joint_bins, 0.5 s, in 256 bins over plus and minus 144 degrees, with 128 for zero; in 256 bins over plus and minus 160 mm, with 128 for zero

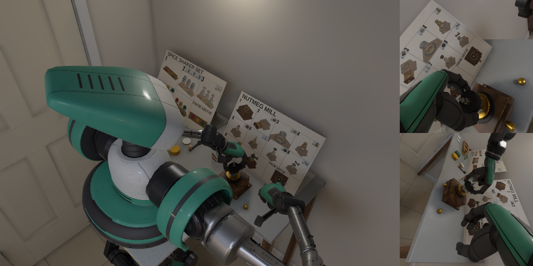R joints -15 89 -13 130 84 -26 -43, 355 -225 1035, 30 -2 -95, 32 94 8, 33, tips 15 23 124, 24 70 125, 6 71 125, -10 40 66, -22 39 59. L joints 38 32 -63 111 26 -68 36, 422 -2 998, 1 1 -100, -85 52 -1, 43, tips 17 -16 124, 23 -75 125, 6 -74 125, -10 -42 56, -22 -42 51. Torso joints 435. Base. Camera -302 -527 2051, 51 51 -70, 70 -71 -1

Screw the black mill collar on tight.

128 128 128 128 128 128 128 87 128 128 128 128 128 128 128 128 128 128 128 128 128 128 128 133 131 126 124 147 137 103 74 126 128 129 128 128 128 128 128 128 128 127 127 128 128 128 128 128 128 128
